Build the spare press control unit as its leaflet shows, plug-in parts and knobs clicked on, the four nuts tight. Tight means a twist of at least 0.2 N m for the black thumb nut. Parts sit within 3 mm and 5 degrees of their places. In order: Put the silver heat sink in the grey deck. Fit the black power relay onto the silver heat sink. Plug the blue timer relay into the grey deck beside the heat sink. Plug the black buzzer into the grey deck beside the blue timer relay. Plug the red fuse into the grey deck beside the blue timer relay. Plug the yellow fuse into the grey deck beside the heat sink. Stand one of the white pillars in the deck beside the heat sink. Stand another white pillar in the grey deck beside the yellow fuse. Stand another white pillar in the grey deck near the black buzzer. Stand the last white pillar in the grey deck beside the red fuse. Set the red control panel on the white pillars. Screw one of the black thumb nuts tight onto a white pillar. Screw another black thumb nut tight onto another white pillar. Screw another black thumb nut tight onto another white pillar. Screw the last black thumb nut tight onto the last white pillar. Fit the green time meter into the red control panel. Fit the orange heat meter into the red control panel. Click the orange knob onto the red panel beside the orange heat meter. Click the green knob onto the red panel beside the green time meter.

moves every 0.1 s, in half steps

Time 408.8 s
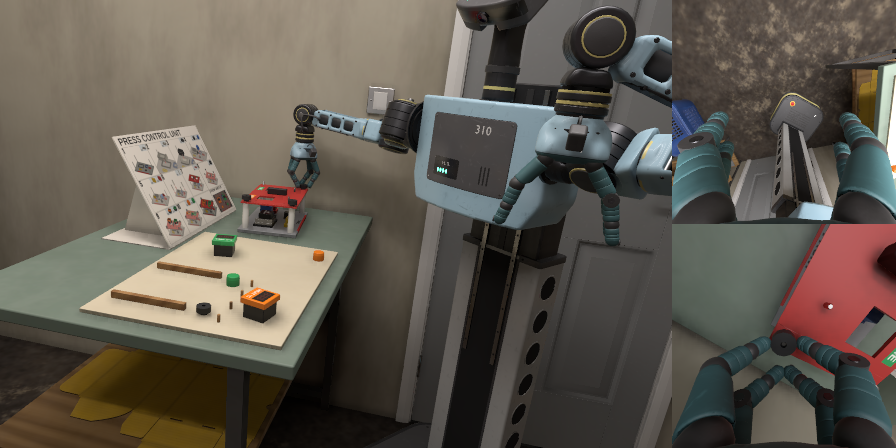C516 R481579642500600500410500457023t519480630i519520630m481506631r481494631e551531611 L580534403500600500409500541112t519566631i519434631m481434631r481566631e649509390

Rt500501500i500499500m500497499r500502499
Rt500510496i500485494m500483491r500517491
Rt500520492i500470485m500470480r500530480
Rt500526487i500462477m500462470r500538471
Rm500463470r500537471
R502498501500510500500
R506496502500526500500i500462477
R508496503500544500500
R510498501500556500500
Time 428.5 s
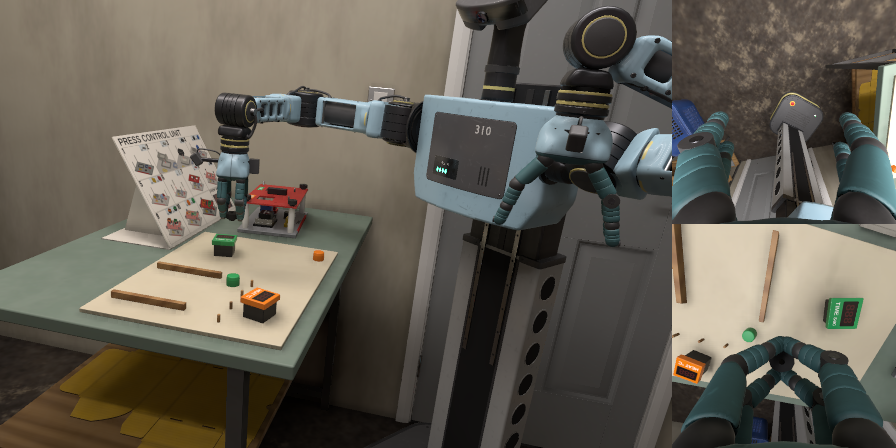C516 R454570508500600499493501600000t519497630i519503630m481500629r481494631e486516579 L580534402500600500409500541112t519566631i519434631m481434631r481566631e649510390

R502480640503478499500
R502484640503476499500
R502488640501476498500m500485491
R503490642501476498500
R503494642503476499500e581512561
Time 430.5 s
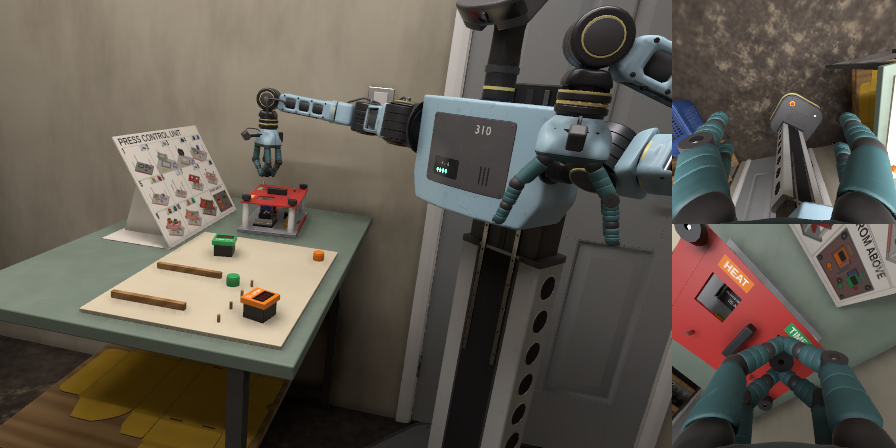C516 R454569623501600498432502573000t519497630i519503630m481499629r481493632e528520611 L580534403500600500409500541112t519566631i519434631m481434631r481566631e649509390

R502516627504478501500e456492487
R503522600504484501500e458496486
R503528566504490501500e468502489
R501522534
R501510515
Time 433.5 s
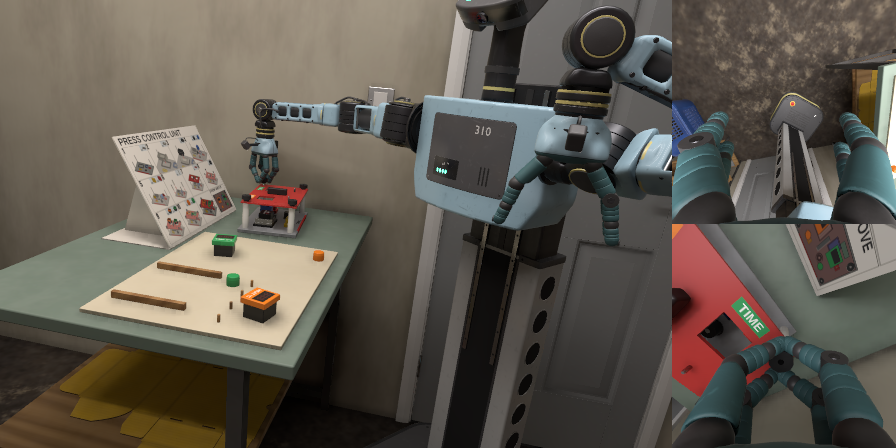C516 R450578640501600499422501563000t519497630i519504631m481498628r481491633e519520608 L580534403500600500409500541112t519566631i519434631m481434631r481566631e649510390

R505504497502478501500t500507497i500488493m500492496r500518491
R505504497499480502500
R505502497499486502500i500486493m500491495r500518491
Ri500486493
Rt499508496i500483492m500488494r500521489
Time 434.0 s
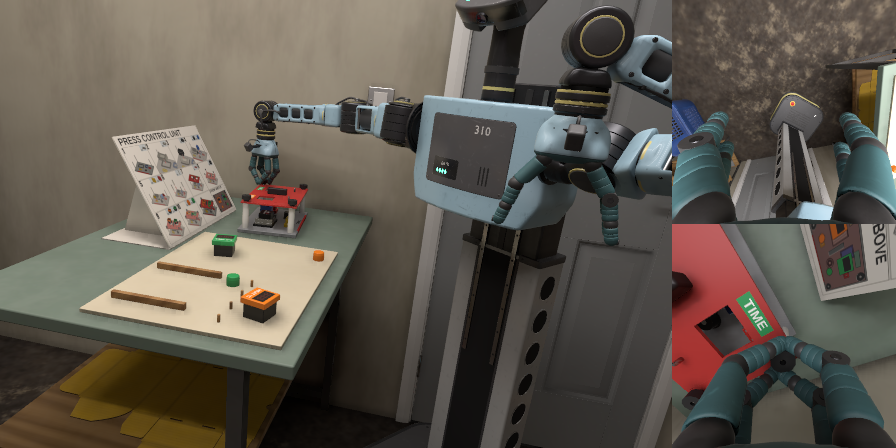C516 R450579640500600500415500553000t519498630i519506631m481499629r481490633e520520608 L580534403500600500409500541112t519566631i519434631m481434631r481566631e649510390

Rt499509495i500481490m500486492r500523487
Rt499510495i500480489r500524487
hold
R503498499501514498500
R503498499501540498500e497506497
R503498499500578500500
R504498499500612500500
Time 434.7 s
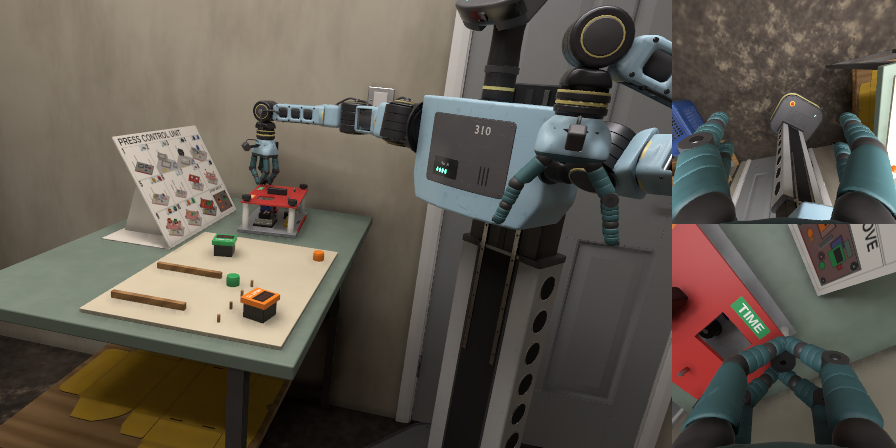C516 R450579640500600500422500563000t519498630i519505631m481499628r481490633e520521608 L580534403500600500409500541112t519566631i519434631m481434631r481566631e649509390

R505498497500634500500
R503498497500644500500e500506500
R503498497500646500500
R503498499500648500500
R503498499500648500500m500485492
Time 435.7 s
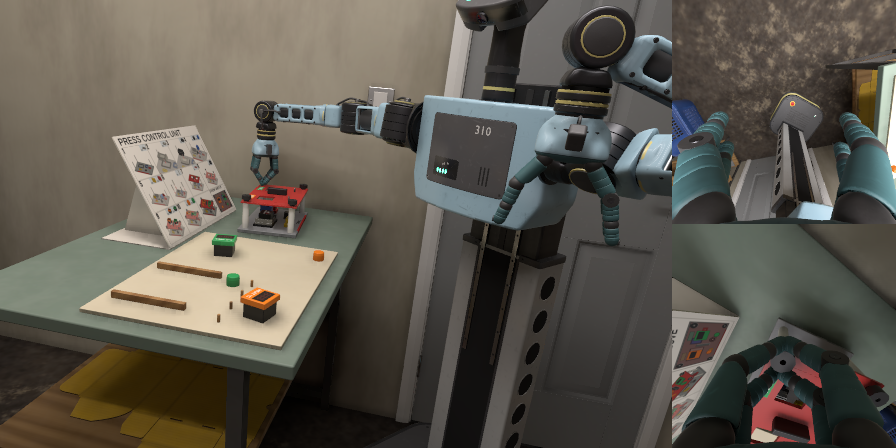C516 R450579640500600500596500529000t519498630i519505631m481499629r481490633e520521608 L580534403500600500409500541112t519566631i519434631m481434631r481566631e649510390

R501498498500646500500
R501498498501646498500e496500499
R500498500500648500500
R500498500500648500500e498504499
R502498501500648500500
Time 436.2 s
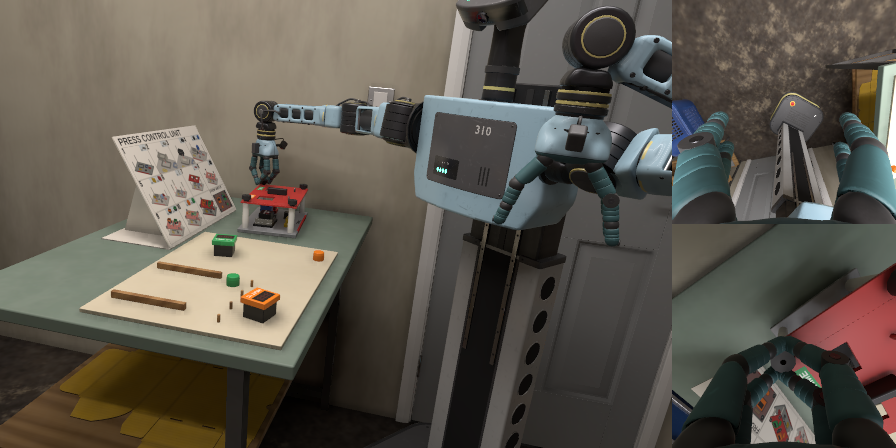C516 R450579640500600500571500429000t519498630i519505631m481499629r481490633e520521608 L580534403500600500409500541112t519566631i519434631m481434631r481566631e649510390

R502498501500646500500
R502498501500646500500e496504501
R502498501500646500500
R502498501500648500500
R502498501500648500500e496506499
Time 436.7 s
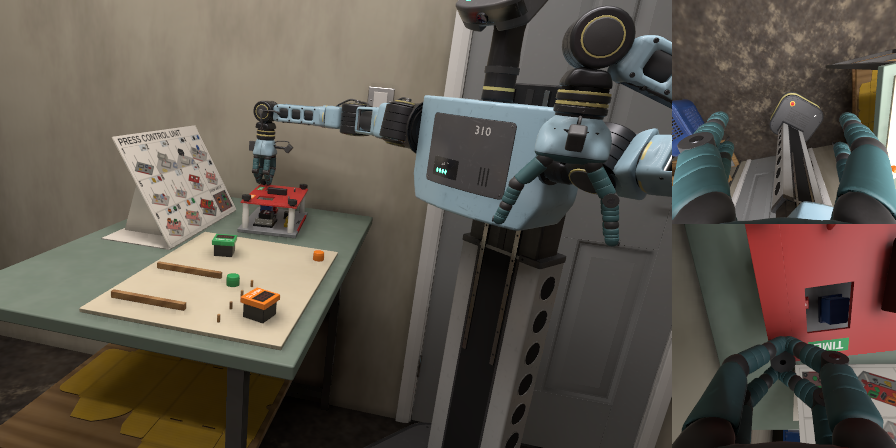C516 R450579639500600500471500404000t519498630i519505631m481499629r481490633e520522608 L580534403500600500409500541112t519566631i519434631m481434631r481566631e649510390

R504498501500648500500
R504498501500648500500
R504498501500646500500
R504498499500646500500e500500500
R504498499500622500500
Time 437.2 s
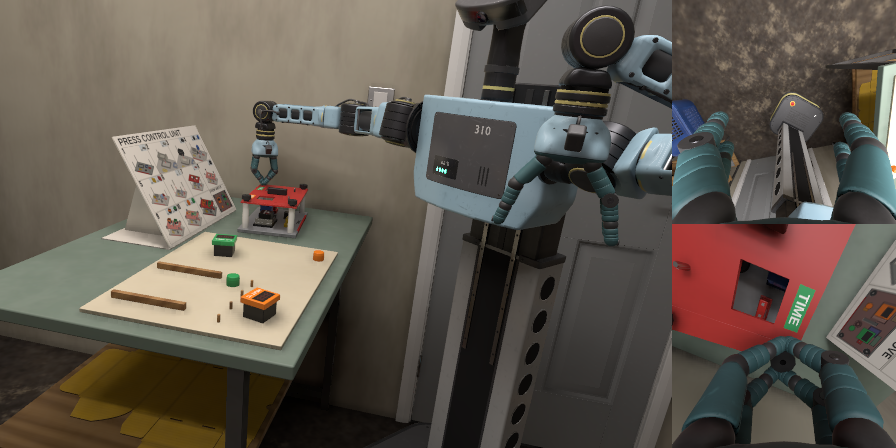C516 R450579640500600500402500480000t519498630i519505631m481499629r481490633e520522608 L580534403500600500409500541112t519566631i519434631m481434631r481566631e649509390

R504498499499576502500
hold
Rr500524487
hold
hold
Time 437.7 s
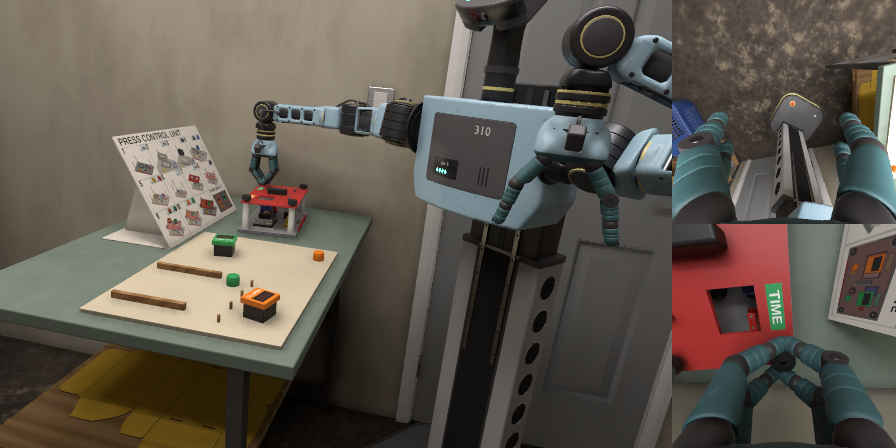C516 R450579640500600500401500514000t519498630i519505631m481499629r481490633e520522608 L580534403500600500409500541112t519566631i519434631m481434631r481566631e649510390

R504498499500478500500t500508496i500483491m500487493r500522488
R504498499500450500500t500500499i500493496m500498498r500512493
R503498499500410500500t500491501i500504499m500510502r500500497e496504499
R503498499500380500500t499489501i500508500m500514502r500496498
R503498499500360500500
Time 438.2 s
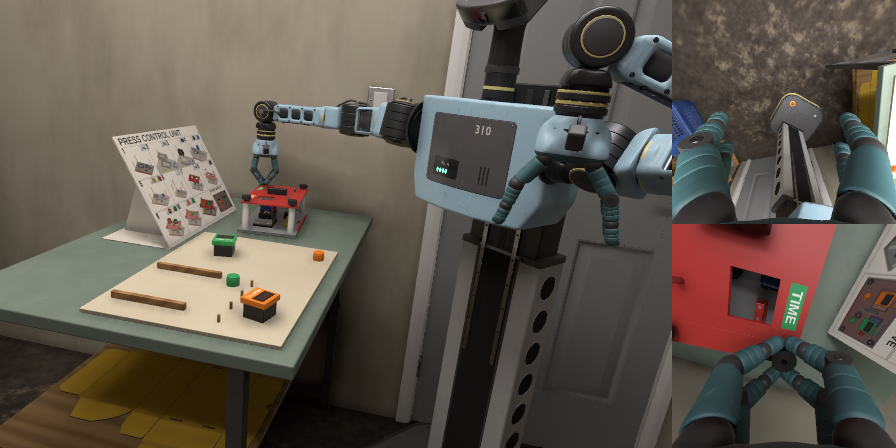C516 R450579640500600500404500472002t519491630i519509631m481505630r481489631e520522608 L580534403500600500409500541112t519566631i519434631m481434631r481566631e649509390

R502498501500354500500t500495501i500506501m500511502
R501498498500352500500i500503500e498498499
R501498498500350500500i500501500m500502501
R503498499500350500500
R502498501502350501500m500499500e502502501
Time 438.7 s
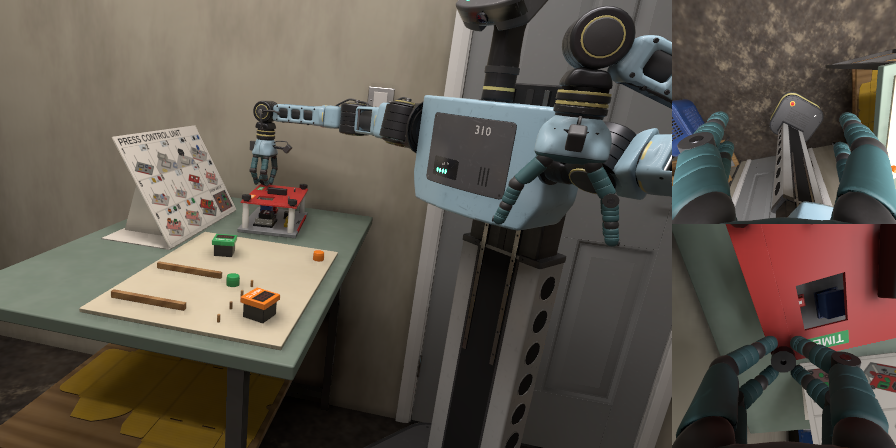C516 R450579640500600500480500402013t519486631i519514631m481515632r481486631e520521608 L580534403500600500409500541112t519566631i519434631m481434631r481566631e649510390

R502498501502352501500
R503498499500352500500
R503498499500352500500e500500500
R503498499500350500500
R502498501500350500500
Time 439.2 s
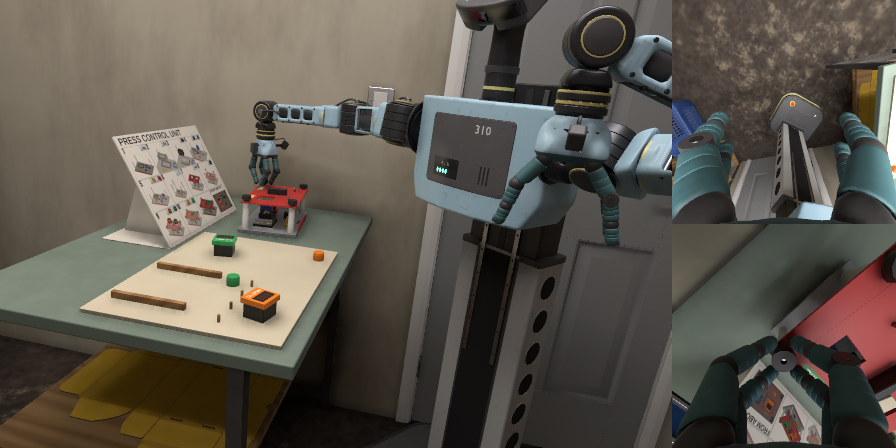C516 R450579640500600500578500437013t519486631i519514631m481515631r481486631e520521608 L580534403500600500409500541112t519566631i519434631m481434631r481566631e649509390

R502498501500350500500e503500499
R502498501500352500500
R503498499499352502500
R503498499499352502500e504502501
R503498499499352502500
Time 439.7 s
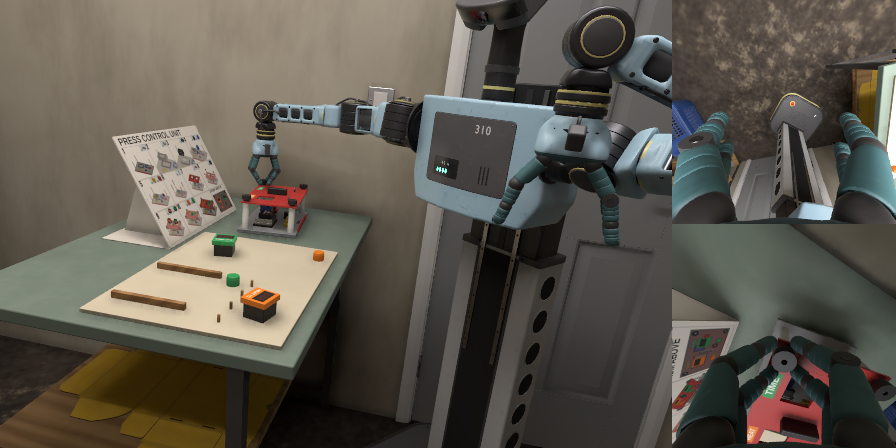C516 R450579640500600500591500541013t519486631i519514631m481515631r481486631e520521608 L580534403500600500409500541112t519566631i519434631m481434631r481566631e649509390

R503498499500350500500
R502498501500350500500e501500498
R502498501500350500500
R502498501500352500500
R503498499500352500500e500498500
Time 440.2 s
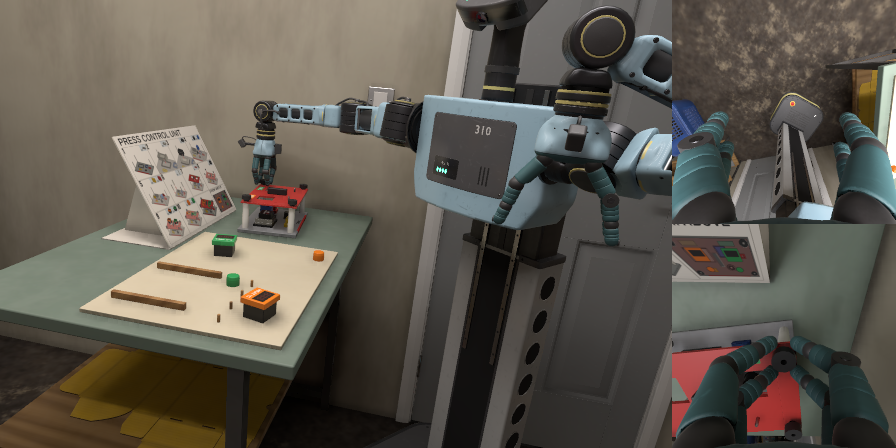C516 R450579640500600500505500600013t519486631i519514631m481515631r481486631e520521608 L580534403500600500409500541112t519566631i519434631m481434631r481566631e649509390

R503498499500352500500
R503498499500352500500
R502498501500360500500e498500499
R502498501500400500500
R502498501500446500500
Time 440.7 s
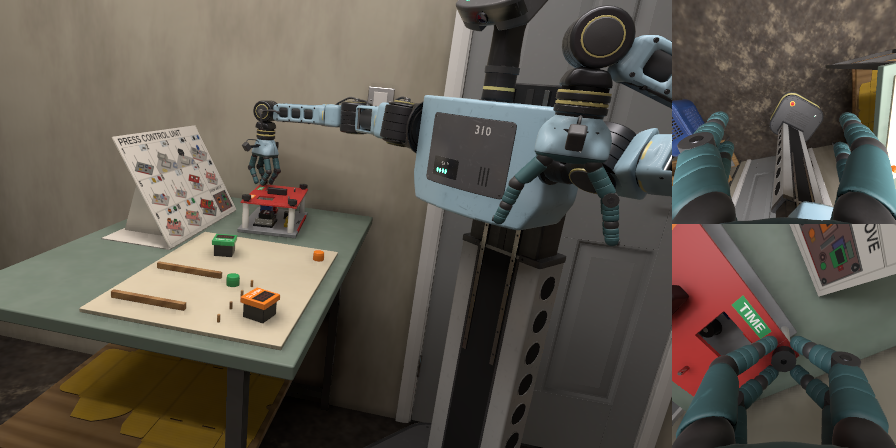C516 R450579640500600500418500557013t519486631i519514631m481515631r481486631e520520608 L580534403500600500409500541112t519566631i519434631m481434631r481566631e649509390

R503500499
hold
hold
hold
R502498501500504500500t500506500i500494500m500494500r500505500
R502498501500512500500
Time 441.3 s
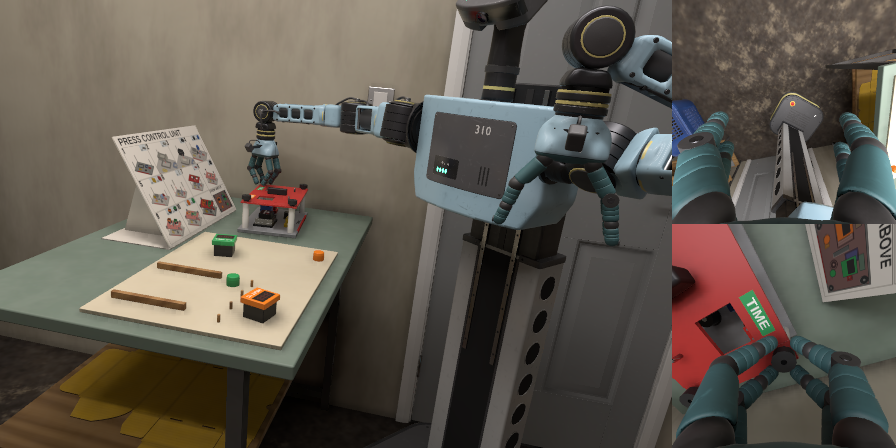C516 R450579640500600500414500550010t519487631i519513631m481514631r481487631e520521608 L580534403500600500409500541112t519566631i519434631m481434631r481566631e649509390

R503498499500530500500t500506500m500494500r500505500
R503498499500554500500t500506500i500494500m500494500r500505500
R503498499500588500500i500495500m500495500r500505500e503504499
R502498501499618502500t500503498i500496498m500495498r500504498
R502498501499638502500t500509496i500488494m500487494r500512495
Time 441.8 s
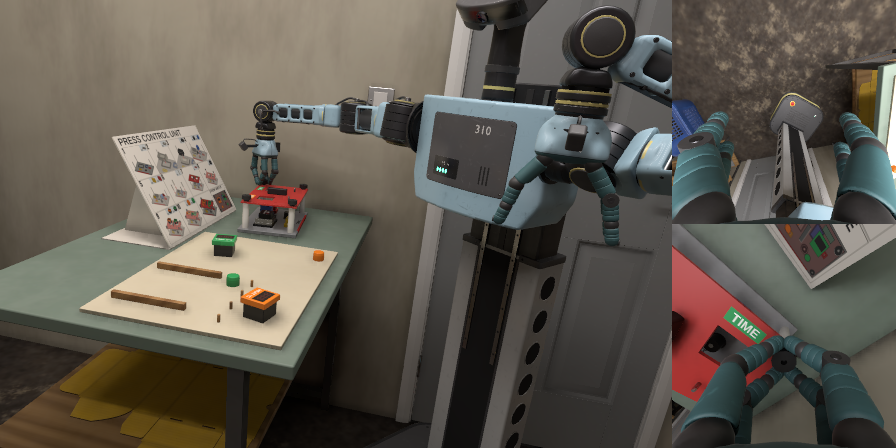C516 R450579640500600500445500583000t519493632i519507632m481507632r481493631e520521608 L580534403500600500409500541112t519566631i519434631m481434631r481566631e649509390

R502498501500646500500t500514493i500481490m500480489r500518490e501504498
R503496499500648500500t500515493i500480490m500479489r500520490
R503496499500648500500
R503498499502648501500
R503498499502648501500e499504502
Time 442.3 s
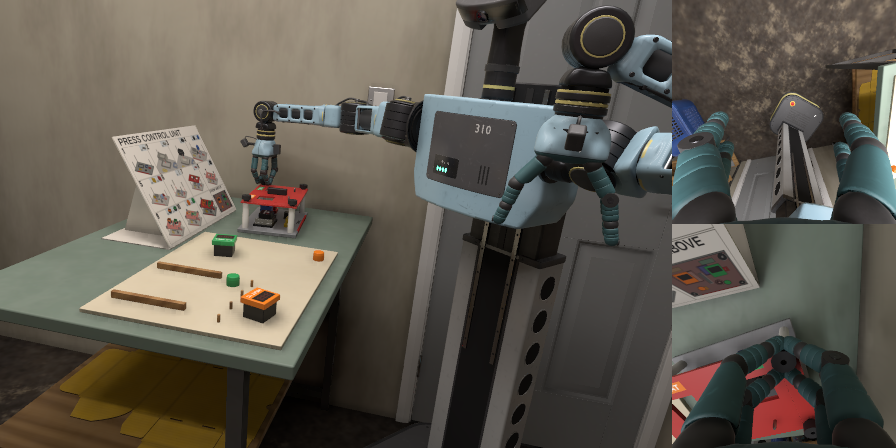C516 R450579640500600500547500588000t519495631i519505631m481506631r481495631e520521608 L580534403500600500409500541112t519566631i519434631m481434631r481566631e649509390

R503498499500648500500i500481489
R502496501500648500500
R502496501500648500500e498502499
R503496499500648500500
R503498499500648500500
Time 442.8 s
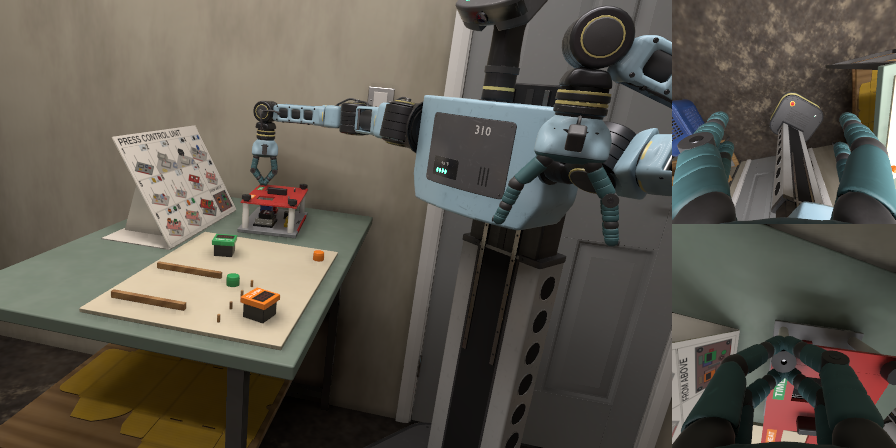C516 R450579640500600500600500499000t519495631i519505631m481506631r481495631e520521608 L580534403500600500409500541112t519566631i519434631m481434631r481566631e649510390

R502498501500648500500e498500499
R502498501500648500500
R503496499500648500500e496506501
R503496499500648500500
R502498501500648500500
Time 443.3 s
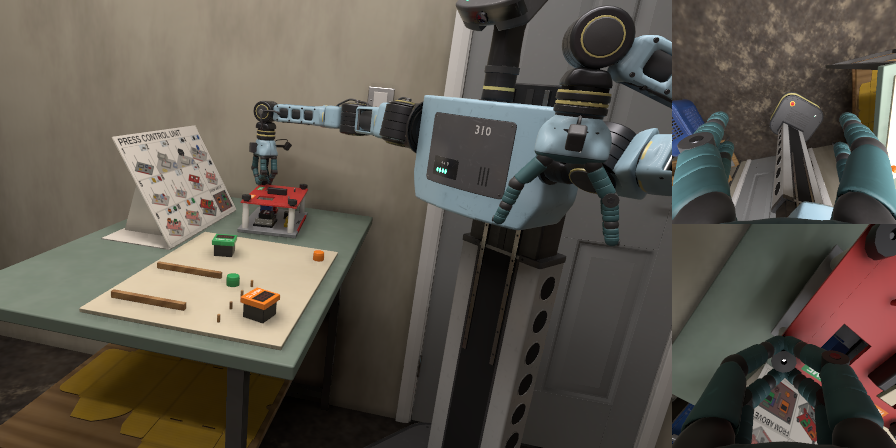C516 R450579640500600500546500411000t519495631i519505631m481506632r481495631e520522608 L580534403500600500409500541112t519566631i519434631m481434631r481566631e649509390

R502498501500648500500e501502498
R503496499500648500500
R503496499500650500500
R502498501500650500500e498504499
R502496501500648500500
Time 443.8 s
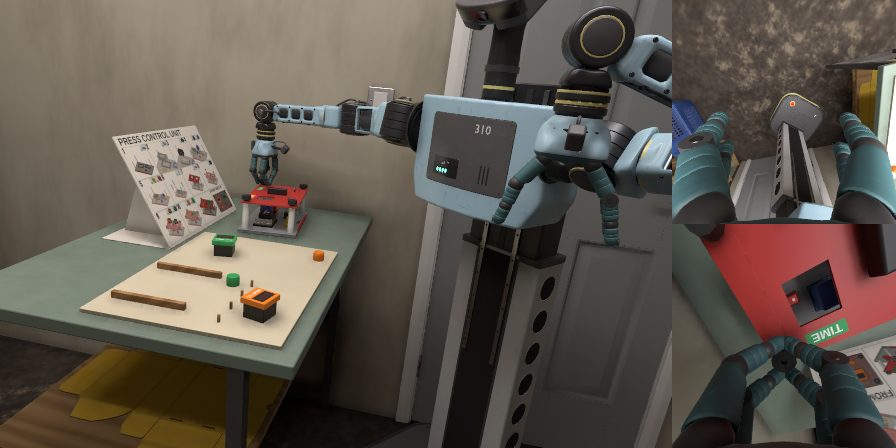C516 R450579640500600500442500419000t519495631i519505631m481506632r481495631e520522608 L580534403500600500409500541112t519566631i519434631m481434631r481566631e649509390

R503496499500648500500
R503496499500648500500e498504499
R503496499500640500500
R502496501499600502500
hold
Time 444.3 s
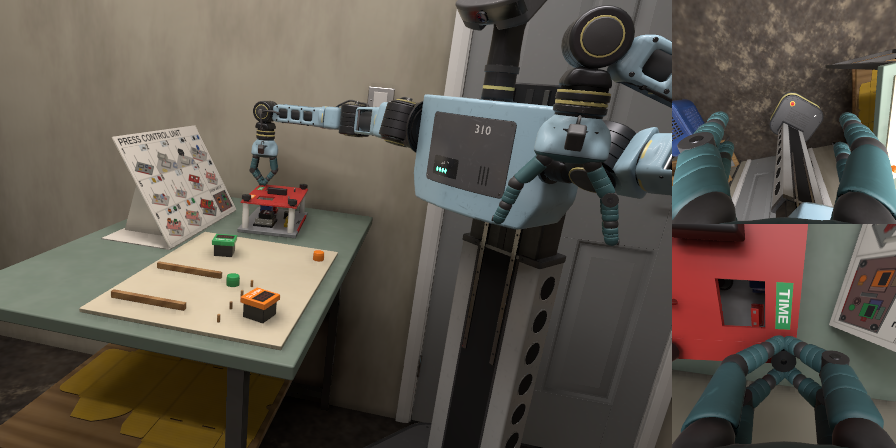C516 R450579640500600500400500506000t519495631i519505631m481506632r481495631e520522608 L580534403500600500409500541112t519566631i519434631m481434631r481566631e649509390

R503496499500518500500
Rt499513494i500482491m500481490r500516491
Rt499510495i500486493m500485492r500513493
hold
R503496499500488500500t500509496i500488494m500487493r500511494
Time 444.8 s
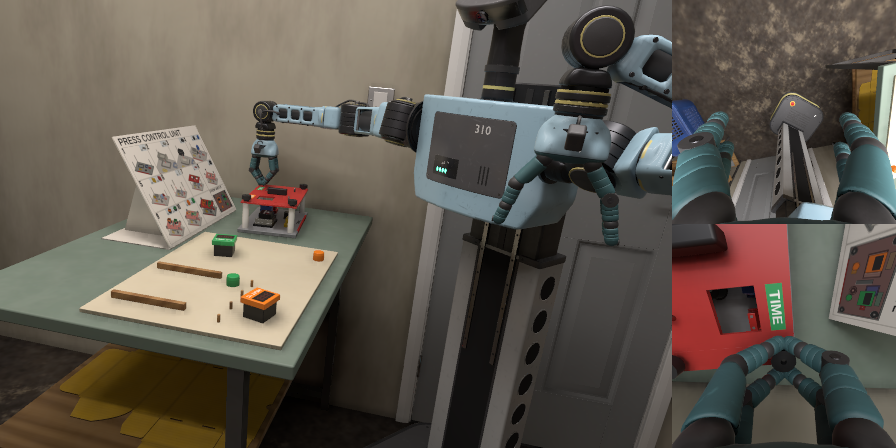C516 R450579640501600500401501514000t519495631i519506631m481506632r481495631e520522608 L580534403500600500409500541112t519566631i519434631m481434631r481566631e649509390

R502496501499466502500t500502498i500496497m500495496r500503497
R502496501499432502500t500494499i500505499m500505499r500495499
R503498499500396500500t499491500i500508500m500508500r500492500e503504499
R503498499500370500500
R503498499500356500500
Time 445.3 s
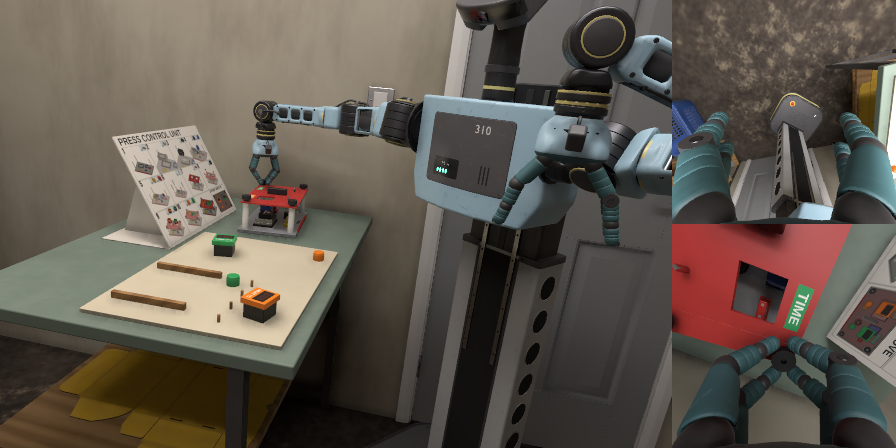C516 R450579640500600500407500462009t518487631i519512631m481512631r481488631e520522608 L580534403500600500409500541112t519566631i519434631m481434631r481566631e649509390

R502498501500352500500t500499500
R502498501500352500500e503496499
R503498499500352500500
R503498499500352500500
R503498499500350500500e500502500
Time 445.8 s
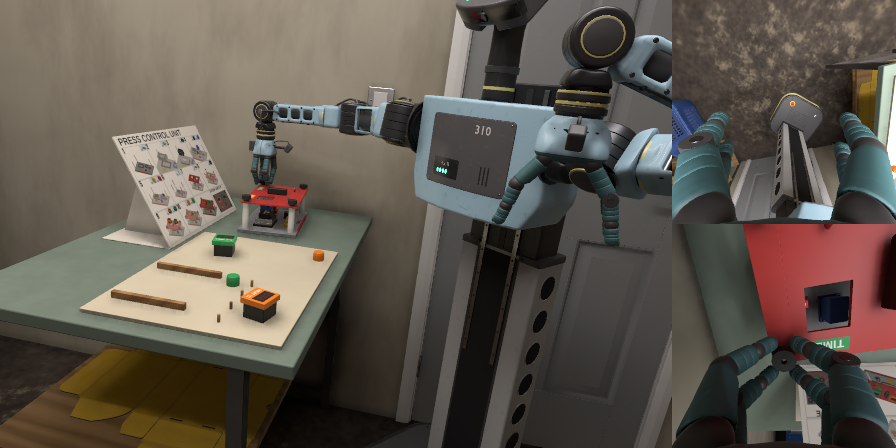C516 R450579640500600500479500402012t518486631i519514631m481514631r481486631e520521608 L580534403500600500409500541112t519566631i519434631m481434631r481566631e649510390

R502498501500350500500
R502498501499350502500
R503498499499352502500e504502501
R503498499499352502500
R503498499502352501500
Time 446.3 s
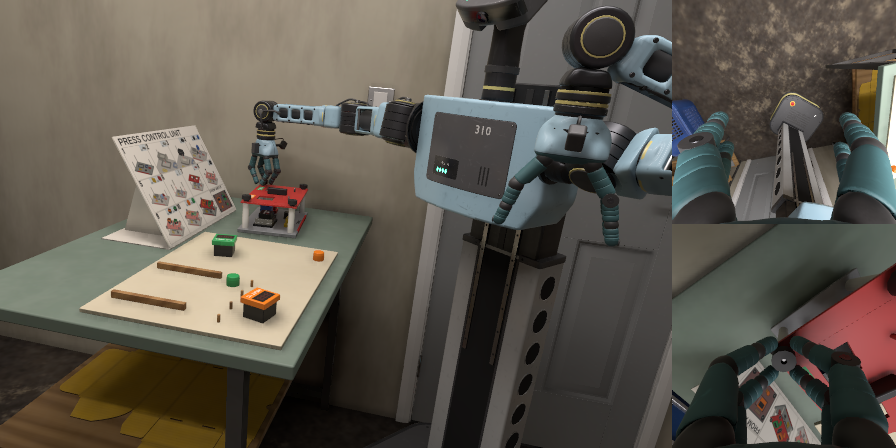C516 R450579640500600500584500446012t518486631i519514631m481514631r481486631e520522608 L580534403500600500409500541112t519566631i519434631m481434631r481566631e649510390

R500498500502350501500
R502498501500350500500e501502498
R503498499500350500500
R503498499500352500500
R502498501500352500500
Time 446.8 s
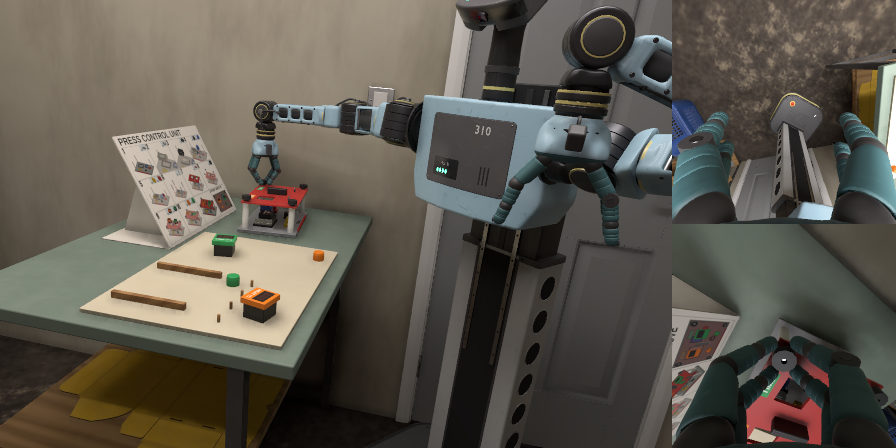C516 R450579640500600500586500550012t518486631i519514631m481514631r481486631e520521608 L580534403500600500409500541112t519566631i519434631m481434631r481566631e649510390

R502498501500352500500e498500499
R503498499500352500500
R503498499499350502500
R503498499500350500500e497502501
R502498501500350500500
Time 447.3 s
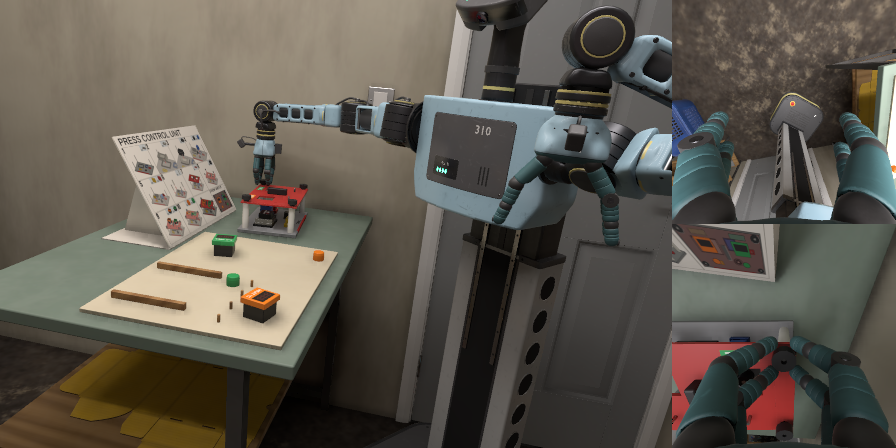C516 R450579640500600500506500600012t518486631i519514631m481514631r481486631e520521608 L580534403500600500409500541112t519566631i519434631m481434631r481566631e649510390

R503498499500352500500
R502498501500352500500
R503498499498378499500e499504497
R502498501500424500500
hold
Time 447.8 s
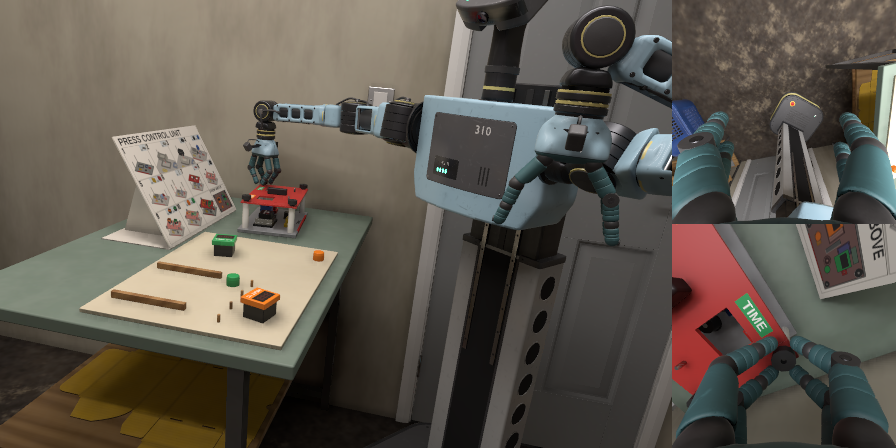C516 R450579640500600500418500557012t518486631i519514631m481514631r481486631e520521608 L580534403500600500409500541112t519566631i519434631m481434631r481566631e649509390

R502500501500492500500
hold
R503498499
Rt500505500i500495500m500495500r500504500
R503498499500504500500
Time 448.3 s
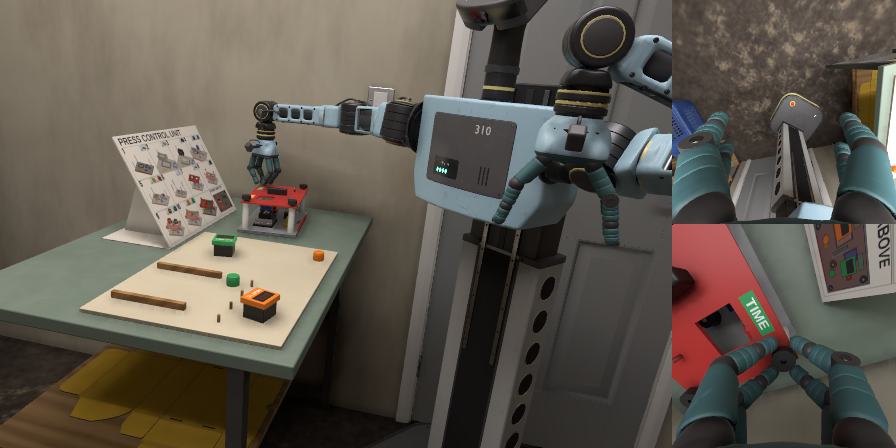C516 R450579640500600500414500550010t518487631i519513631m481513631r481487631e520521608 L580534403500600500409500541112t519566631i519434631m481434631r481566631e649509390

R503498499500512500500t500505500i500495500m500495500r500504500
R503498499500530500500t500505500i500495500m500495500r500505500
R502498501500552500500t500505500i500495500m500495500
R502498501500588500500t500504500i500495500m500495500r500505500
R502498501500618500500t500503499i500496498m500496498r500503499
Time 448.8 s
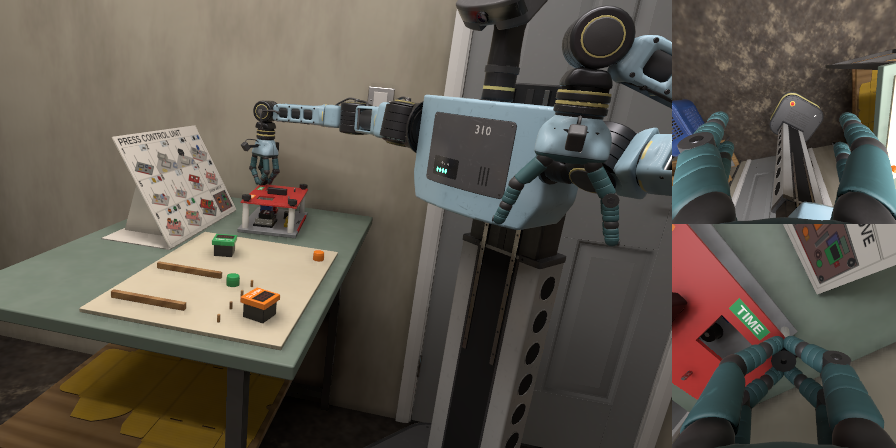C516 R450579640500600500431500572000t518493632i519507632m481507632r481492631e519521608 L580534403500600500409500541112t519566631i519434631m481434631r481566631e649509390

R503498499500638500500t500509496i500489494m500488494r500511495e504502499
R503498499500646500500t500514493i500482490m500481490r500517491
R503498499502648501500t500515493i500480490m500479489r500519490
R503498499502648501500t500514493i500480490e499504502
R503498499502648501500
